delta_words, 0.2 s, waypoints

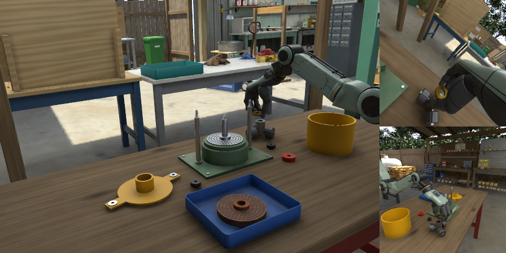R 249 351 1196, -2 100 3, -57 -4 82, 37, tips 20 26 148, 28 82 150, 5 82 150, -17 77 145. Camera 459, -1 32 95, 100 4 0

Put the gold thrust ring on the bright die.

R left 26 up 27 near 7 tipaway 0 close 15t501510499i500494499m500498499r500500500
